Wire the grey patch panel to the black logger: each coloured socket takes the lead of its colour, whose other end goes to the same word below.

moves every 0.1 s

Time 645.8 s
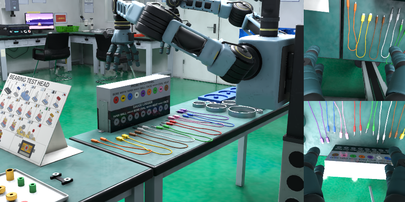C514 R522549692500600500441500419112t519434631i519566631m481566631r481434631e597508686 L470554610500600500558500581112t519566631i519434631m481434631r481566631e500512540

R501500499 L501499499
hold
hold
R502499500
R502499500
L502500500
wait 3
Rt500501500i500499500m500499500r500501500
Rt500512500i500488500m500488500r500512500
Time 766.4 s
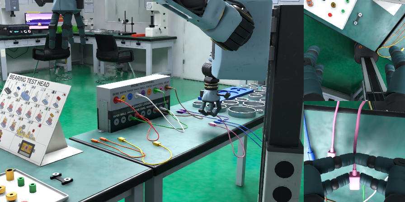C514 R564620667502600499442500419000t519496607i519505607m481513607r481487607e597500678 L438526525500600500520500598112t519566631i519434631m481434631r481566631e492483473

R468448502500493501500
R454459506500494500500
R443469508500495501500
R438474510500496501500
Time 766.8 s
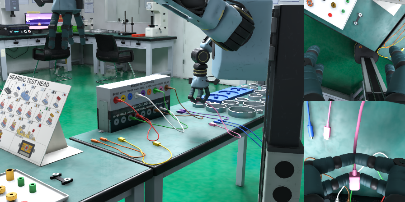C514 R549607669502600499447500415000t519496607i519505607m481513607r481487607e598493675 L437526525500600500520500598112t519566631i519434631m481434631r481566631e492483473

R436476510
R436476510
R436476509501501502500
R437477509501503502500
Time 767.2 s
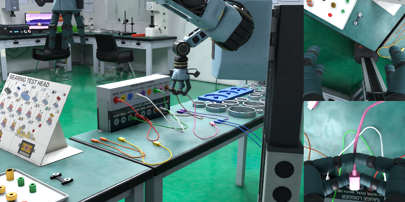C514 R528599673501600499448500415000t519496607i519505607m481513607r481487607e592502680 L438526525500600500520500598112t519566631i519434631m481434631r481566631e492483473

R436482510501505502500
R438491510501506502500
R448513509501508502500
R462536507501508501500
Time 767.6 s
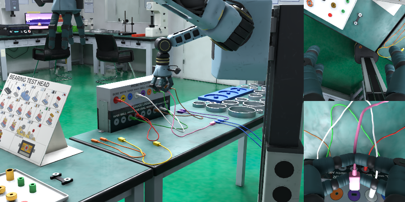C514 R508598676499600499442499419000t519496607i519505607m481513607r481487607e581515683 L437526525500600500520500598112t519566631i519434631m481434631r481566631e492483473

R478555505501509501500
R489564504501508501500
R495565504
R495561505501503501500e479529494
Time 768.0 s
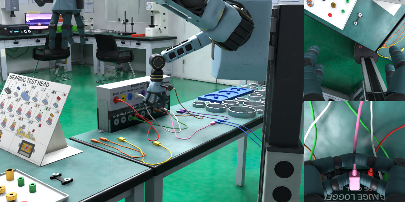C514 R503618678499600499435499424000t519496607i519505607m481513607r481487607e573527683 L438526525500600500520500598112t519566631i519434631m481434631r481566631e493483473

R492548508e479526493
R488534512
R490518510
hold
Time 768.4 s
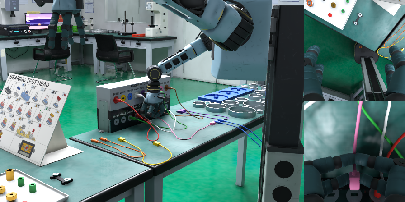C514 R499629681499600500435499424000t519496607i519505607m481513607r481487607e566535681 L437526525500600500520500598112t519566631i519434631m481434631r481566631e492483473

R499502501
hold
hold
hold
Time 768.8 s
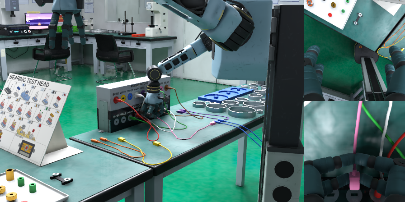C514 R499629681498600500435499424000t519496607i519505607m481513607r481487607e566535681 L438526525500600500520500598112t519566631i519434631m481434631r481566631e492483473

R499500501
R498500502500501499500
R497499504500501498500
R496499504
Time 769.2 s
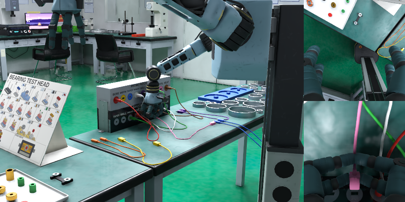C514 R498629682499600500435499424000t519496607i519505607m481513607r481487607e565535680 L438526525500600500520500598112t519566631i519434631m481434631r481566631e492483473

R495499505
R495500505
R495500504
R495501504
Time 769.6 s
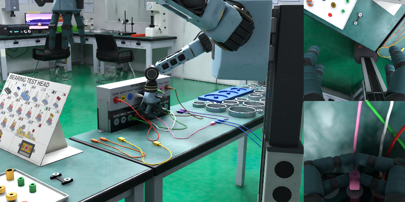C514 R497629684499600500435500424000t519496607i519505607m481513607r481487607e564536680 L438526525500600500520500598112t519566631i519434631m481434631r481566631e492483473

R495501505
R494501505
R493501506
R492501507
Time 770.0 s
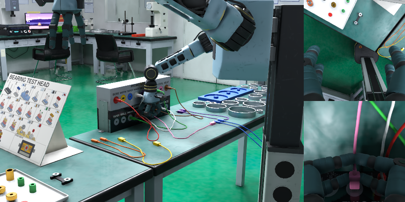C514 R496629684499600500435500424000t519496607i519505607m481513607r481487607e563537679 L438525525500600500520500598112t519566631i519434631m481434631r481566631e492483473

R491501508
R490501509
R489501510
R501502500r500521480
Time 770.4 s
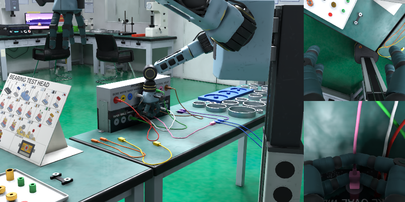C514 R495629685499600500435499424000t519496607i519505607m481513607r481487607e562538679 L438525524500600500520500598112t519566631i519434631m481434631r481566631e492483473

hold
Rm500478480
hold
hold
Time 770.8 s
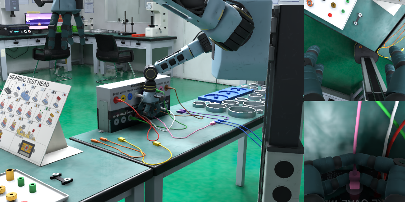C514 R495629685498600500435499424000t519496607i519505607m481513607r481487607e563537680 L437526525500600500520500598112t519566631i519434631m481434631r481566631e492483473

hold
Rt500512489i500482481m500480482r500520482
R501501499t500503495i500491491m500487491r500512491
Rt500491500i500506499m500499499r500500499
Rt500486502i500513502m500505502r500494502
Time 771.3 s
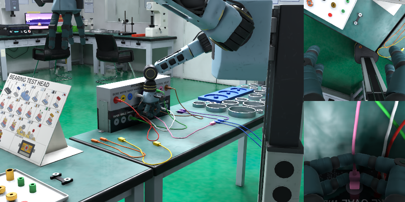C514 R495629685499600500435499424000t519491607i519507606m481515608r481486608e563537680 L438526525500600500520500598112t519566631i519434631m481434631r481566631e492483473

Rt500486503i500515503m500505502r500494502
R504501497t500491502m500505502r500495502
R514498488t500498501i500505501
R524491479t500499500i500503500m500504501r500498500
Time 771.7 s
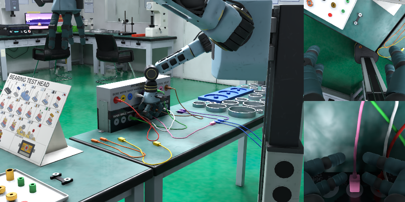C514 R497629683499600500435500424023t519480609i519520609m481520609r481481610e564537680 L437526525500600500520500598112t519566631i519434631m481434631r481566631e492483473

R527472476i500501500m500504501
R524452479500502499500m500501500
R515436486500510499500
R510430492500519499500
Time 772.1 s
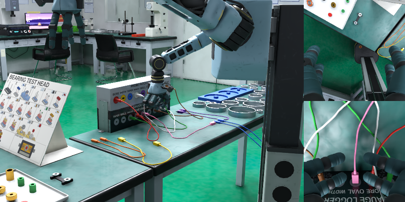C514 R504614677500600501430500428025t519480609i519520609m481522610r481480609e572527683 L438526525500600500520500598112t519566631i519434631m481434631r481566631e493483473

R515432496500528499500
R525440499500534499500
R543464501500538499500
R557489502499541499500m500499500
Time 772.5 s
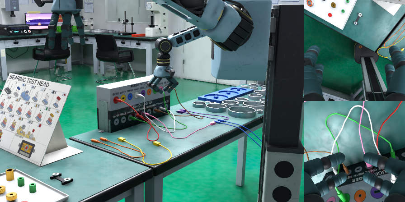C514 R513597677500600502409501459025t519480609i519520609m481521610r481480609e582514683 L437526525500600500520500598112t519566631i519434631m481434631r481566631e492483473

R567511502499543499500
R569522502499544499500e531465488
R569527503500544499500e525471488
R568529503500544499500e521476488
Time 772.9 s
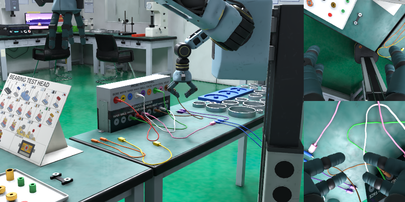C514 R535604678501600501400501508025t519480609i519520609m481521609r481480609e593502679 L438526525500600500520500598112t519566631i519434631m481434631r481566631e492483473

R568529503500542499500e516480489
R567530502500540500500
R564530502500536500500
R558532502500531500500
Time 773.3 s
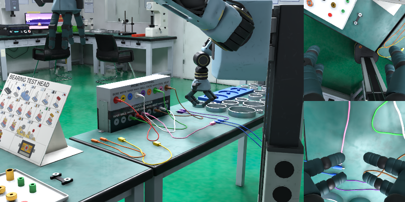C514 R557615679501600500414501550025t519480609i519520609m481521609r481480609e598495676 L438526525500600500520500598112t519566631i519434631m481434631r481566631e492483473

R543533501500524499500
R528532501500516499500
R514523500500509499500
hold
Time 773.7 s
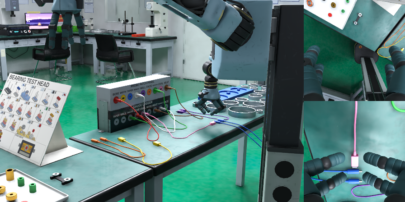C514 R566624679502600499425502566025t519480609i519520609m481521609r481480609e596499678 L437526526500600500520500598112t519566631i519434631m481434631r481566631e492483473

R502503499501501500500
hold
hold
hold
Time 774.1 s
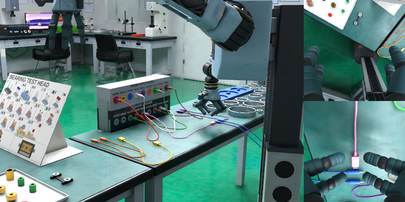C514 R566625679502600500425502566025t519480609i519520609m481521609r481480609e596500678 L438526525500600500520500598112t519566631i519434631m481434631r481566631e492483473

hold
R499508499499500501500
R499517499499500502500
R499525499499500503500
R499528498499500503500
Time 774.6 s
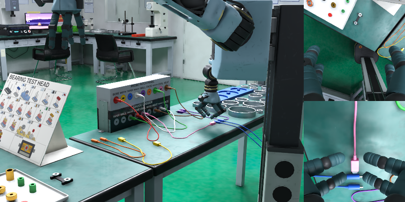C514 R566629679500600499425501566025t519480609i519520609m481521609r481480609e594503679 L437526525500600500520500598112t519566631i519434631m481434631r481566631e492483473

R499525498
R500521498t500505500i500495500m500495500r500505500
R500516499500500501500
R501513500t500505500i500495500m500495500r500505500
